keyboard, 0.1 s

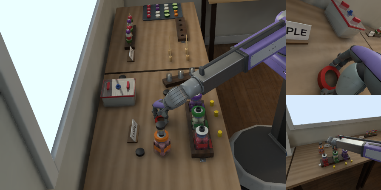R -8 1053 1088, 0 100 0, -58 0 81, 50, tips 15 13 122, 24 77 123, 7 79 123, -8 29 73, -16 30 63. Base. Camera 1071, -5 64 77, 100 9 0

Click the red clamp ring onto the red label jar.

> r2 x15 ring 0 0 -1
